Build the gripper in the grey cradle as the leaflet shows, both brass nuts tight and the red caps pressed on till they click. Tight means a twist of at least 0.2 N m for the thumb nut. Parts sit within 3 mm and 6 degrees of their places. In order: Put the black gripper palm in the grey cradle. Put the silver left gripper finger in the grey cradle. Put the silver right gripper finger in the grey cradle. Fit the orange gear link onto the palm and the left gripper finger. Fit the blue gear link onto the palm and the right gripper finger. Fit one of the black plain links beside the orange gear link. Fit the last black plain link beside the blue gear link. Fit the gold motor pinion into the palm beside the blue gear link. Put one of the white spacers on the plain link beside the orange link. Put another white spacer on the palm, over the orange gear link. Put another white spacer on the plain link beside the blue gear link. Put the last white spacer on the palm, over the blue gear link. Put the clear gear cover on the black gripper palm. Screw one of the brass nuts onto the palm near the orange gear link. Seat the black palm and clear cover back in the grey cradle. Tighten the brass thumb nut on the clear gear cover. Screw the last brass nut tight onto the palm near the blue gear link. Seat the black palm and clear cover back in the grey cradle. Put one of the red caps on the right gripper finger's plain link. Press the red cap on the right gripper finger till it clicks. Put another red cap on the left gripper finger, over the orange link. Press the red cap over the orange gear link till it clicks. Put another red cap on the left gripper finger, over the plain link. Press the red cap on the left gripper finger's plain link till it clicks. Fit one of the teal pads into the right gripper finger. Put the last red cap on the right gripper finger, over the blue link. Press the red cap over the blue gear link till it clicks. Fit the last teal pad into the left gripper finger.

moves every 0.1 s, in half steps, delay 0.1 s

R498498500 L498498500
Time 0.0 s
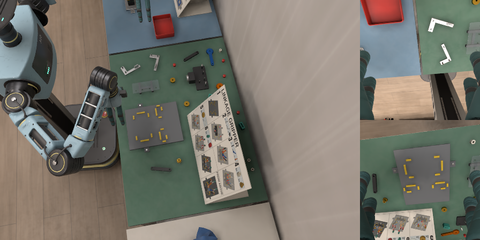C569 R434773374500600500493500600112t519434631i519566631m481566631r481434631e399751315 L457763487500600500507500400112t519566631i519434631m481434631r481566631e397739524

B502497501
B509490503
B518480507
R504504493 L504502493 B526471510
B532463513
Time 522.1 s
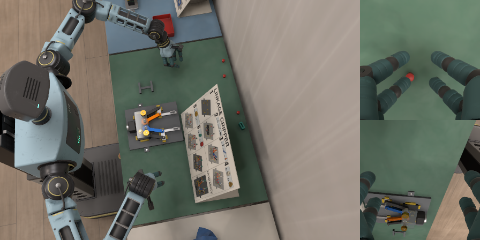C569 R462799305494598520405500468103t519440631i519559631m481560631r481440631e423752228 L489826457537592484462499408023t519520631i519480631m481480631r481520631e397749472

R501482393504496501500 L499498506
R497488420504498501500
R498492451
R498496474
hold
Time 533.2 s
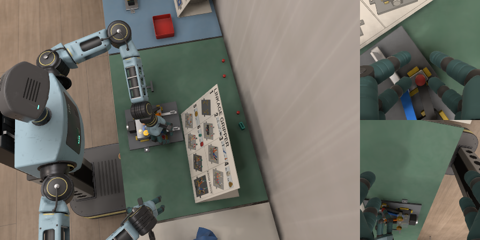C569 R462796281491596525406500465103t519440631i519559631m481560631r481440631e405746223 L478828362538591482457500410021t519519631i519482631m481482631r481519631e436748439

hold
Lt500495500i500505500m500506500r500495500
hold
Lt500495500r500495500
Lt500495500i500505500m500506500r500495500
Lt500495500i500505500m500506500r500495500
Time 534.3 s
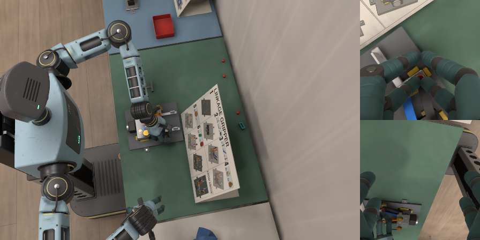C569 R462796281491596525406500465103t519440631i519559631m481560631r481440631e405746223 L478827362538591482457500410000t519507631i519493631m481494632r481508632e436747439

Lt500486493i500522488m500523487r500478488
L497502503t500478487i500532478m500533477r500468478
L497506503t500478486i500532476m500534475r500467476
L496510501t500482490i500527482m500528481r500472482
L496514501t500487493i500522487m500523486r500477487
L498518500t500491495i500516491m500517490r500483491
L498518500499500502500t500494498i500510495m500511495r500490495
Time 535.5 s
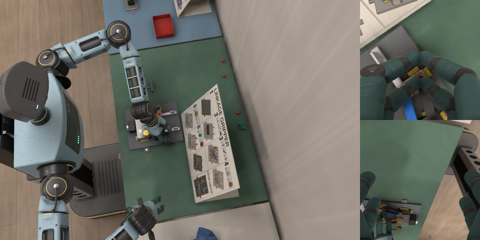C569 R462796281491596525406501465103t519440631i519559631m481560631r481440631e405746223 L478828362538591482456500410000t519505630i519494631m481495631r481507631e436748439

hold
L496516501
L496518501r500491497
hold
L496520501
L496522501
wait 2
L499508502500498500500
L499496506500496500500t500500499i500503498m500504498r500497498
L506482523498490499500t500508500i500494499m500493500r500506500
L515468546497484495500t500513500i500488500m500486500r500512500
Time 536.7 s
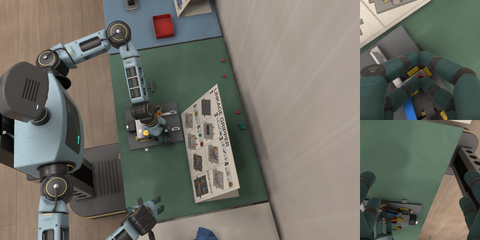C569 R462796281491596525406501465103t519440631i519559631m481560631r481440631e405746223 L478828362537591482456500410000t519505631i519493631m481495631r481507631e436748439

L530456581496472491500t500512501i500488501r500512501
L543454615497464488500i500491501e454474565
L553456641497456488500r500504500e443476571
L562456660497454486500i500498500e437480571
L566456667499452486500
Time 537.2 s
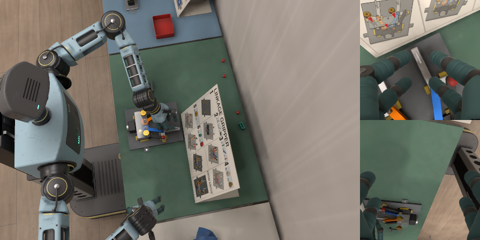C569 R462796281491596525406501465103t519440631i519559631m481560631r481440631e405746223 L485821378545589488474500403022t519519631i519481631m481482631r481520631e429744450

L566454669499452486500
L562458660501452487500
L556462643501454487500
L542470611502462489500
L530478579502472491500
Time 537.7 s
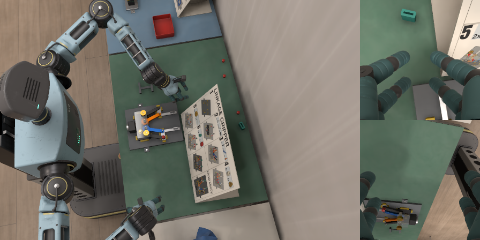C569 R462796281491596525406501465103t519440631i519559631m481560631r481440631e405746223 L498812410554584502506499400023t519519631i519480631m481481631r481520631e417742461

L515486546
hold
hold
hold
hold
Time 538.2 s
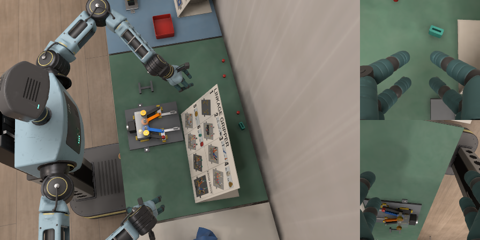C569 R462796281491596525406500465103t519440631i519559631m481560631r481440631e405746223 L502809420556582510518499402023t519519631i519480631m481481631r481520631e415742463

hold
hold
hold
L498500499
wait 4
B506504499
B517511499
B528519500
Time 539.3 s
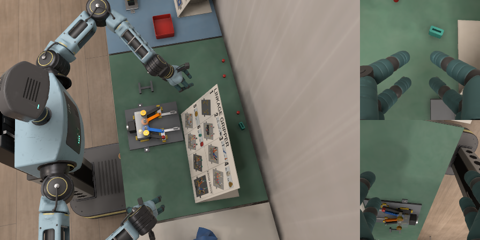C569 R462796281492596525406501465103t519440631i519559631m481560631r481440631e405746224 L502809420557582510518500402023t519519631i519480631m481481631r481520631e416742463

B537526500
L506506509 B545531499
B549533499
B549533499
B547532499
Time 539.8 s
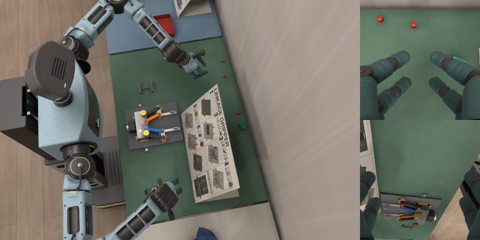C569 R478796297491596525406501466103t519440631i519559631m481560631r481440631e423746241 L519810436556582510518500402023t519519631i519480631m481481631r481520631e434743481

B542528499
B534523500
R495498497 B524516500
B512509500
hold
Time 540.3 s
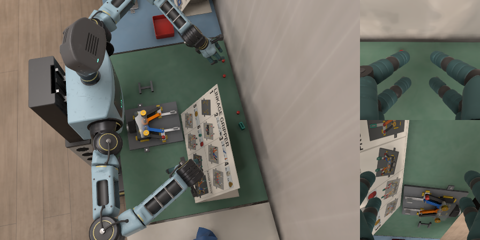C569 R499796317491597525406500466103t519440631i519559631m481560631r481440631e440746258 L539810456556582509517499402023t519519631i519480631m481481631r481520631e452742498

hold
R497500497500500500500
hold
hold
hold
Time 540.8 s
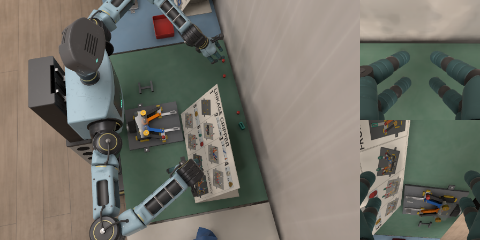C569 R499796317491596525406500466103t519440631i519559631m481560631r481440631e441746259 L539809456557582510517500402023t519519631i519480631m481481631r481520631e453742499

hold
hold
hold
hold
hold
